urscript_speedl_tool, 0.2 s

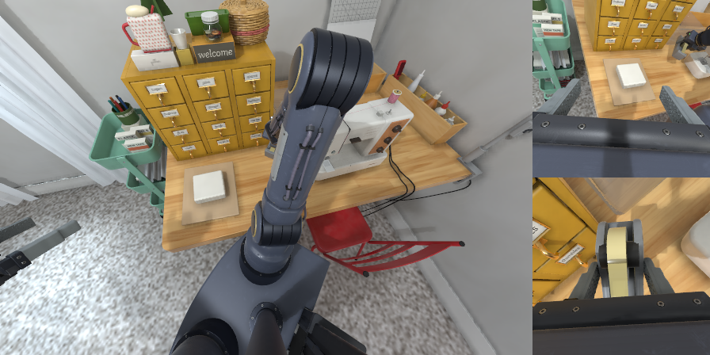R 50 566 561, 6 78 62, 93 18 -31, 59. L -412 329 101, 19 52 83, 98 -18 -11, 110. Camera 715, 0 84 54, 100 0 0

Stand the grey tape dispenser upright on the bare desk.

speedl(in_tool([-0.210, -0.054, 0.038, 0.07, -0.54, -0.45]), a=5) # right
rq_move(141) # right
speedl(in_tool([0.000, 0.000, 0.000, 0.00, 0.00, 0.00]), a=5) # left
rq_move(0) # left
